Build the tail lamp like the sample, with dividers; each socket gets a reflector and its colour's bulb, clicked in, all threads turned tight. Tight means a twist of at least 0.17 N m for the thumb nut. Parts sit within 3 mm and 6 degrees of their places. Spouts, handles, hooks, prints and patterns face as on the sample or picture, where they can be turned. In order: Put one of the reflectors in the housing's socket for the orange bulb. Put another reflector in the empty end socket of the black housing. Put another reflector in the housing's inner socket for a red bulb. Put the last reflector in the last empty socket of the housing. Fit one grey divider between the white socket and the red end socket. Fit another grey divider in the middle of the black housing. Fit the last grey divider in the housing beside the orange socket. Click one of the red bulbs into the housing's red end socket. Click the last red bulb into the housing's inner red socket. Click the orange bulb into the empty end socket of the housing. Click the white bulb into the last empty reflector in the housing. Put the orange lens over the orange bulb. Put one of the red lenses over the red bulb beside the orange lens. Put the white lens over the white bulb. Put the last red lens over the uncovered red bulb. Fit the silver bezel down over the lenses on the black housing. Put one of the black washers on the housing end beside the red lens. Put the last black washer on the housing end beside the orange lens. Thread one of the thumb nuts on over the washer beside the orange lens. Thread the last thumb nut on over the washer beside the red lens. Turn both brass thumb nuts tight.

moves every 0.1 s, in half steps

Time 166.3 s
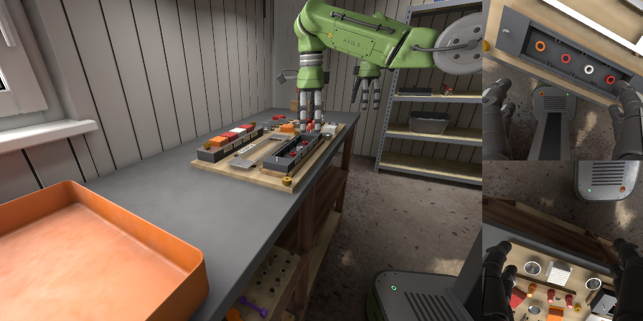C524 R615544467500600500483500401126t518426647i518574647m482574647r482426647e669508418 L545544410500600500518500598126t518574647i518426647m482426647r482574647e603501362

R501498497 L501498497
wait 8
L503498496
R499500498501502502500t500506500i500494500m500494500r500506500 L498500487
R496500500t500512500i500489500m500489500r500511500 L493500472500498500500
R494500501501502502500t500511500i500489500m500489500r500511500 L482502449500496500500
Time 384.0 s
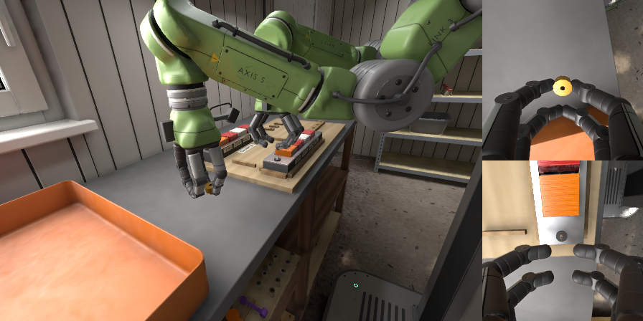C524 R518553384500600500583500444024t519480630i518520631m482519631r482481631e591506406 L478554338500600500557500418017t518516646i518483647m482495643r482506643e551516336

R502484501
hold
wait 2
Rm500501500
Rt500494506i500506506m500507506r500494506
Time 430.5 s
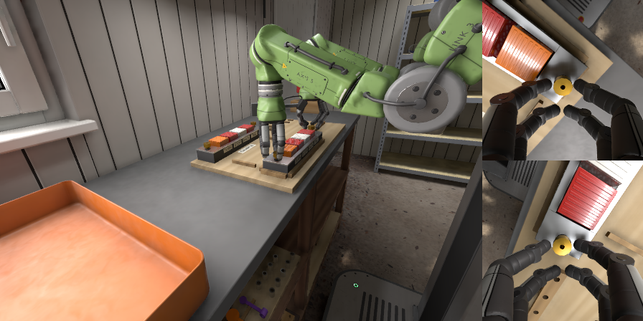C524 R561559453500600500400500497029t519478647i518523648m482511643r482489643e626521421 L516559388500600500513500401027t519522647i518478647m482489643r482510642e571520341

R485498495500386500500i500500499m500508503r500492503 L506500481500386500500i500500499m500492503r500509503
R485498493500386500500m500508503r500492503 L510498482500386500500i500501500m500491503r500509503
R486498488500384500500m500506502r500494502 L513498488500386500500i500500501r500507503
R490500487500394500500m500504501r500496501 L513500490500394500500m500496501r500505502
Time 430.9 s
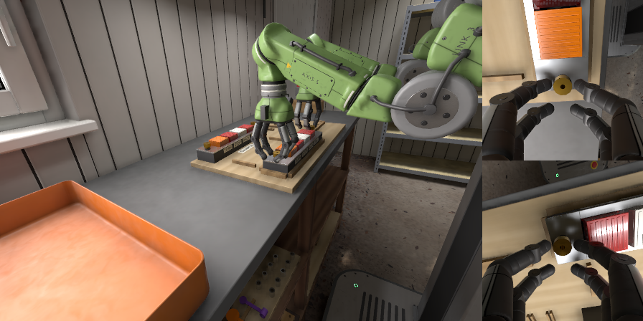C524 R558559452500600500429500429028t519478646i518522647m482519646r482481646e624520421 L517559385500600500577500437027t519522647i518478646m482481646r482518645e573522339

R495498490502434501500 L511500494499432502500
R500498497502476501500m500502500 Lm500498501
Rr500499500
hold
Rt500502500i500497500m500498500r500502500 Lt500497500i500504500m500503500r500497500
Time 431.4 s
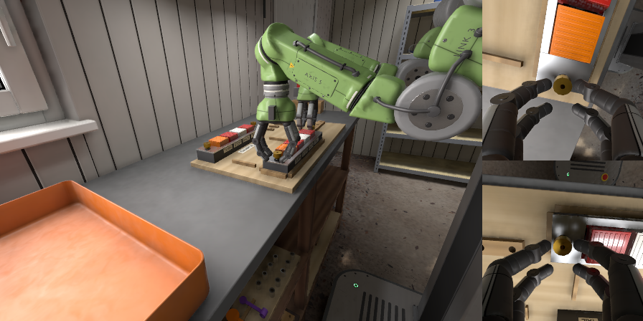C524 R557559451500600500453500412028t519478646i518522647m482522646r482479646e624519421 L518559384500600499593500463027t519522647i518478647m482478647r482521647e574522338

R501498498500504500500t500504500i500495500m500496500r500505500 L501498498500504500500t500494500i500506500m500506500r500495500
R501498498500506500500m500496500 L500498500500506500500
R503500500499506502500t500504500i500495500m500496500r500505500 L500500500500506500500t500497500i500502500m500502500r500498500
R503500500499508502500t500499500i500499500m500498500r500501500 L500500500500508500500t500494497i500510496m500507497r500493497
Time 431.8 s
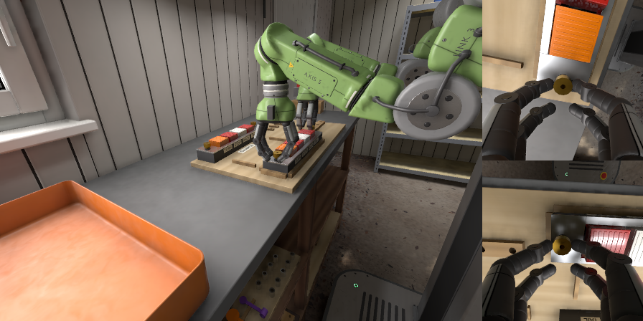C524 R557559451500600500450500413021t519481646i518519647m482518646r482483646e624519421 L518559385500600499591500459021t519519647i518481648m482484647r482517647e574522338

R503500503500516500500t500505499i500491497m500493498r500507498 L500500500500516500500t500488495i500517493m500514494r500486494
R505500504500530500500t500510496i500483493m500486494r500514494 L499500502500530500500t500484493i500523490m500519491r500481491
R508498507500564500500t500515494i500478490m500481491r500519491 L493498505501562498500t499485494r500486494
R513498509500596500500m500486494 L491498511501596498500t499484494i500523490m500510496r500490496
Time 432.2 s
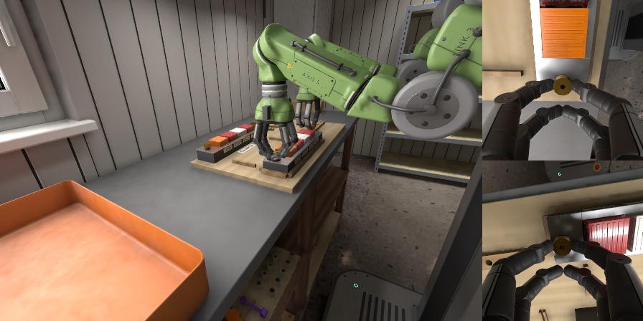C524 R558559452500600500429500430018t519483646i518517646m482507642r482494642e624520421 L517559385500600500577499437018t519517646i518483647m482494642r482506642e573522339

R516498509500612500500t500515495i500478491m500490496r500510496 L491498513502612501500
R519498506500614500500 L495498515502614501500
R520498501500614500500r500510496 L498498517500614500500
R518500497500614500500t500514494i500477490 L501498517500616500500
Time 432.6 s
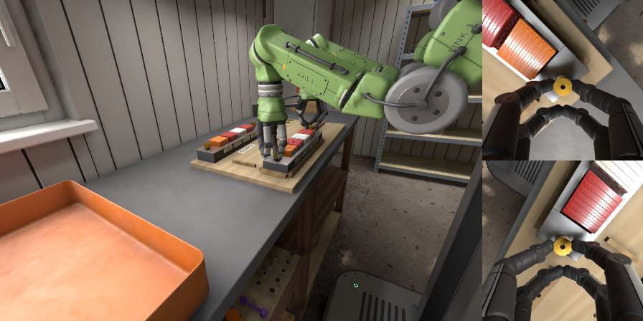C524 R561559453500600500400500496018t519484646i518518646m482506642r482495643e626521420 L516559388500600500514500401018t518517647i518483646m482494643r482506642e571520341

R518500494500616500500 L505498515500616500500
R516500493500608500500 L508498515500606500500t500485494i500522491m500509496r500492496
R511500494500566500500 L506498508502566501500
R504500498500524500500 Lt500486494i500520492m500508496r500493497
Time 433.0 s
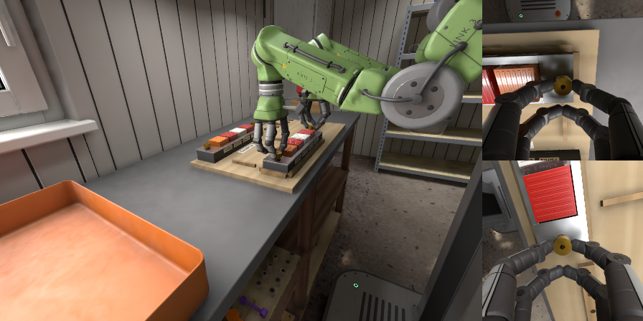C524 R564559452500600500428500569018t519483646i518517646m482506642r482495643e629523419 L517559391500600499439500421018t518517647i518483647m482494643r482506642e571518341

L501498498500502500500
Lm500507497
L500498500500500500500i499520492
R503498500500498500500t500511496i500483494m500493497r500508497 Lt500490496i499515494m500505497r500495497
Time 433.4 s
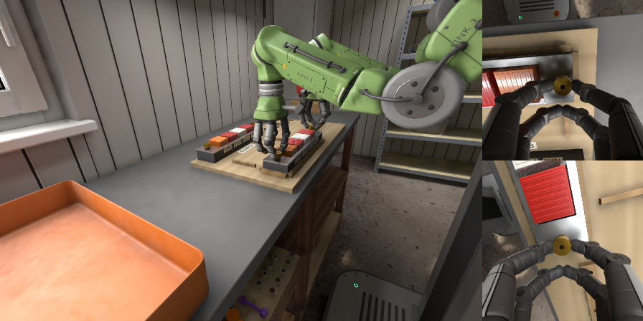C524 R564559452500600500431500572018t519483646i518517646m482506642r482495643e629523419 L517559392500600500436500423018t518517647i518483647m482494643r482506643e571518341

R503498500500494500500t500504499i500494498m500497499r500503499 L501498498500496500500t500497499i500505498m500502499r500498499
R502500501500490500500t500499500i500501500m500501500r500499500 L501498498500490500500t500501500i500499500m500499500r500501500
R500500503500482500500t500499500m500501500r500499500 L500498497500482500500t500501500i500499500m500499500r500501500
R497500503500468500500t500498500i500501500m500502500r500498500 L500500494500468500500t500502500i500499500m500498500r500502500
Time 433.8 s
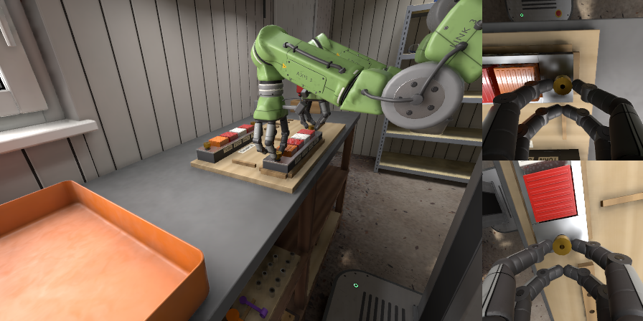C524 R564559452500600500425500567022t519481647i518519647m482508643r482493643e628522419 L516559391500600500442500419022t518519647i518481647m482493643r482507643e571519341

R493500505500434500500t500498500i500502500m500502500r500498500 L498500490500434500500t500502500i500498500m500498500r500502500
R488500505500402500500t500497500i500503500m500503500r500497500 L497498485500402500500t500504499i500497499m500496500r500504500
R485498503500388500500i500503500 L500500482500388500500t500502500i500497500m500496501r500504501
R483498498500386500500t500499500i500501500m500507502r500492502 L503500481500386500500i500499500m500491502r500508502
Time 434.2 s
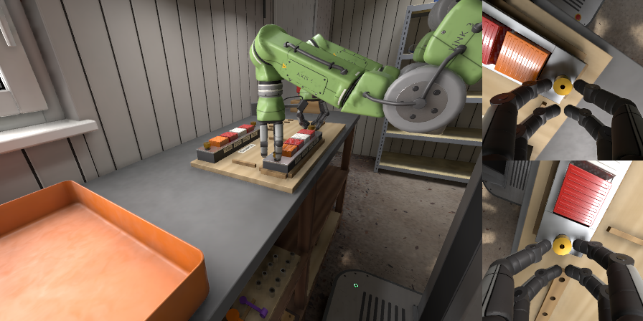C524 R561559453500600500400500508027t519478647i518521647m482510643r482491643e626521421 L516559389500600500503500400028t518522646i518478647m482490643r482511643e571520341

R485498495502386501500m500508503r500490503 L507498482500386500500m500491503r500509503
R487498491500386500500m500509503r500490503 L510498485500386500500m500492503r500508503
R488498487500386500500 L513500488500386500500m500495502r500506502
R490498487499394502500m500504501r500496501 L515500489500394500500m500497501
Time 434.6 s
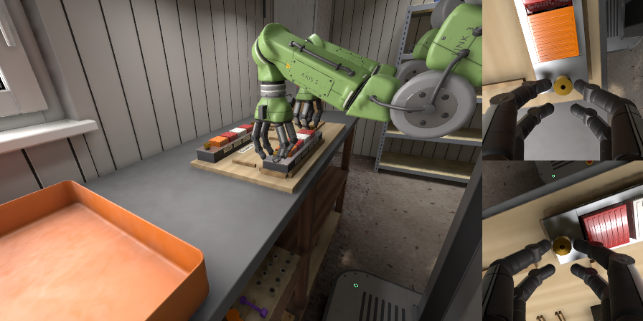C524 R558559452500600500429500430028t519478647i518522647m482519646r482481646e624520421 L517559385500600500578500437028t518522647i518478647m482480646r482520646e573522339

R494498492499432502500 L509500492500434500500m500498500
R500498497 L504498498500476500500
Rm500501500 L501498498
hold
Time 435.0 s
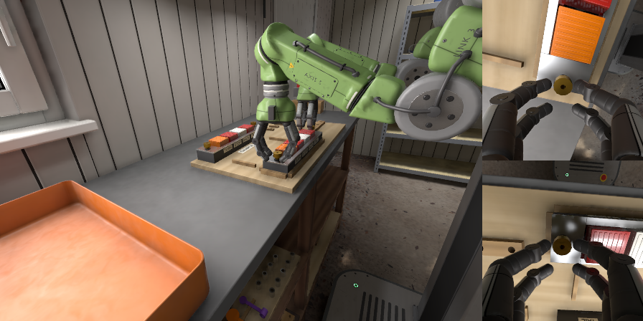C524 R557559451500600499453499412028t519478647i518522647m482521646r482479647e624519421 L518559385500600500593500463028t518522647i518478647m482479646r482521646e574522338

hold
hold
R503500500500502500500t500506500i500495500m500495500r500505500 L501500498500504500500t500494500i500506500m500505500r500496500
R503500500500506500500 L500500500500506500500
